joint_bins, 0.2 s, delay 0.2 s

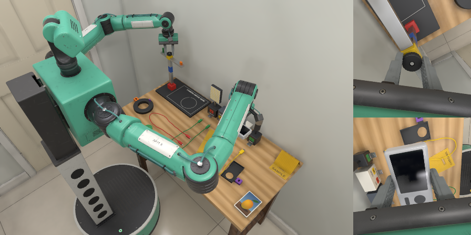R joints 102 80 -95 103 -86 96 -68, 510 -511 307, 0 0 -100, -100 -3 0, 57. L joints 90 32 -83 85 88 -97 -77, 664 162 291, 0 1 -100, -77 64 0, 30. Torso joints 657. Base. Camera -130 -926 1158, 41 55 -73, 77 -64 -4

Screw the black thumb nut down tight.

128 128 128 128 128 128 128 110 128 128 128 128 128 128 132 97 128 128 128 128
